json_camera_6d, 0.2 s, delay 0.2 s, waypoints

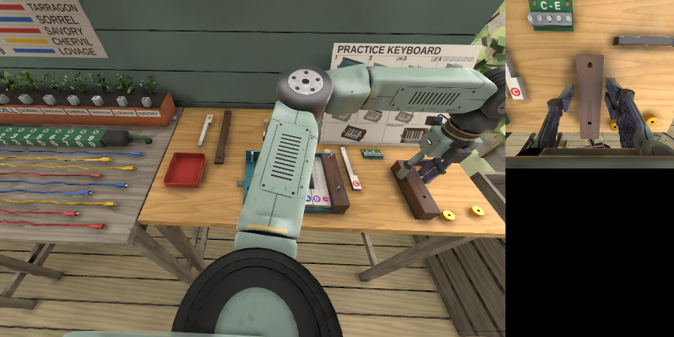R 451 14 558, 0 62 78, 100 4 -3, 54. Base. Camera 496, 0 -62 -78
{"arm": {"position": [0.451, 0.014, 0.558], "rotation": [0.047, -0.784, 0.619, 0.999, 0.039, -0.026], "gripper": 0.054}, "base": [0.000, 0.000, 0.000]}

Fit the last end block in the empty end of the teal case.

{"arm": {"position": [0.451, 0.014, 0.558], "rotation": [0.047, -0.784, 0.619, 0.999, 0.039, -0.026], "gripper": 0.009}, "base": [0.000, 0.001, 0.000]}
